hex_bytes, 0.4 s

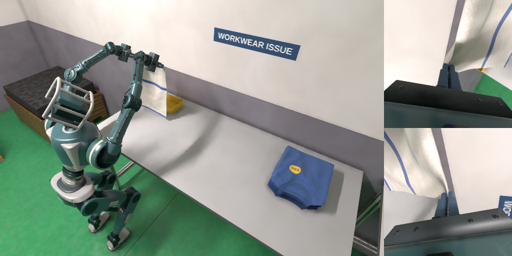R -203 654 1382, 48 57 67, 33 -82 46, 5. L -410 648 1522, 48 54 69, -32 84 -44, 4. Base. Camera 1923, 0 66 75, 100 0 0

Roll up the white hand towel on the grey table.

80180C80C800800800F317FC7F7813800800800FEE800800800
